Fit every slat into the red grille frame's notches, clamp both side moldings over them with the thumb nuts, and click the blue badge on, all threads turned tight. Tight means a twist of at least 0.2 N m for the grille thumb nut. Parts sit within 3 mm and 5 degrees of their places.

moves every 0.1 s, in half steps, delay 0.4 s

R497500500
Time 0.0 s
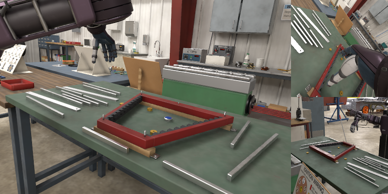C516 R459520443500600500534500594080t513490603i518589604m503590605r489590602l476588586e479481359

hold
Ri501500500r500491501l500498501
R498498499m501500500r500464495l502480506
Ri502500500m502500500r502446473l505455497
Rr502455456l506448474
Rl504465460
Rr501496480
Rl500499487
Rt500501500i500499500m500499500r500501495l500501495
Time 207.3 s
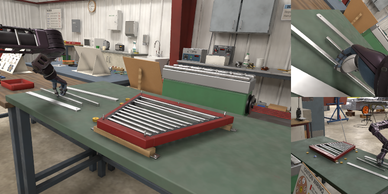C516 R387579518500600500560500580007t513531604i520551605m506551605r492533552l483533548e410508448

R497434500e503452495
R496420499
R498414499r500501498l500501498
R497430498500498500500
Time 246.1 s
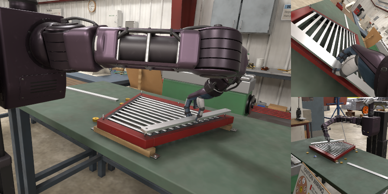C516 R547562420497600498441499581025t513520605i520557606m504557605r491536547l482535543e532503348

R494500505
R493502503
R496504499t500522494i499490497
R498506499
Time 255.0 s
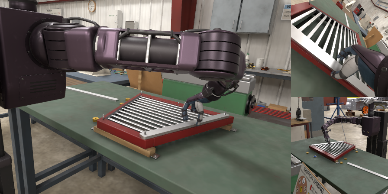C516 R546566421497600499441499581044t513511605i520567605m505567605r491534555l481533548e532504349

hold
R497504498
R495506497
R495496497
R497478498
R497456500500500497500
R497444500501500496500
R497450500502500497500
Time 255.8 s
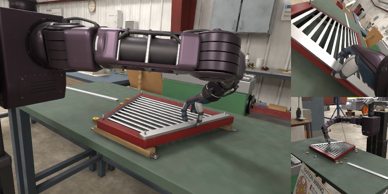C516 R546567421497600499441499581042t513512604i520567605m505567605r491534556l482533549e532505349

R497464500502500497500
R497480500
hold
hold
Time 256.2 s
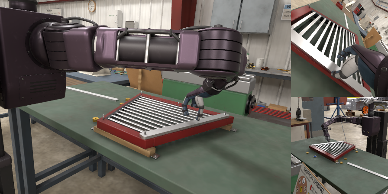C516 R546560421499600499441500581042t513512604i520567605m505567605r491534556l482533549e532503347

hold
B503503505
B511511518
B522523536
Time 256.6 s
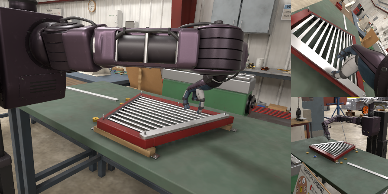C516 R546555421500600500441500581042t513512604i520567605m505567605r491534556l482533549e531502346

B531534551
B536540560
B536540562
B532535555
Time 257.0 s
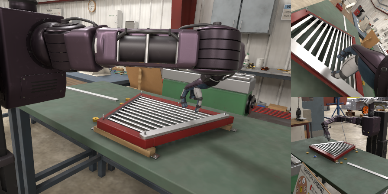C516 R544554428500600501439499579042t513512604i520567605m505567605r491534556l482533549e532502351

B524526541
B514514523
hold
hold
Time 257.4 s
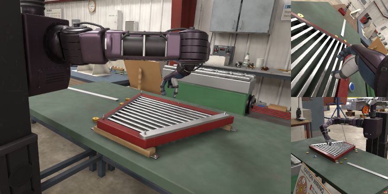C516 R528555473500600500426500567042t513512604i520567605m505567605r491534556l482533549e530502390

hold
hold
hold
hold
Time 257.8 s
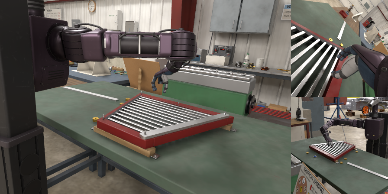C516 R521555485500600500422500563042t513512604i520567605m505567605r491534556l482533549e527502409

hold
R496498499
R484498509500506500500
R467498519500512500500
